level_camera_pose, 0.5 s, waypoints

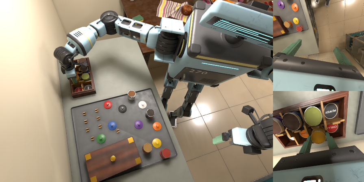R -311 869 515, -1 100 0, 29 0 -96, 47. L 399 590 94, -1 100 0, 99 1 -15, 110. Base. Camera 946, 7 89 45, 100 -8 0
R422717379499600500529500404047 L600647273499600500599501485110 B500500500

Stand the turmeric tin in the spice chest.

R422719379500600500529500404057
